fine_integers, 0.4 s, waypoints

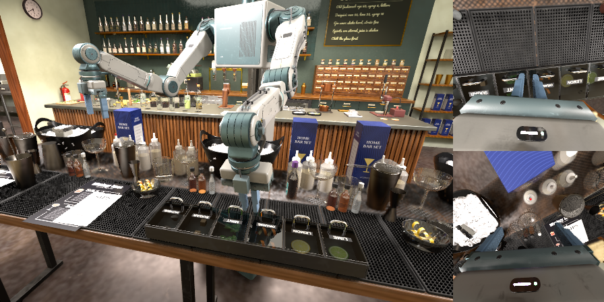R 724 -239 234, 0 0 -100, 0 100 0, 110. L 696 439 84, -23 2 -97, -25 97 8, 17. Camera 1121 686 407, -75 -57 -35, -61 79 1
72448,-23923,23352,8,-31396,29,11000,69565,43946,8407,3734,-28852,-747,1697

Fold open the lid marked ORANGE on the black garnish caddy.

72458,-23912,23336,7,-31406,20,11000,68605,46184,9488,-7752,-28709,972,2301
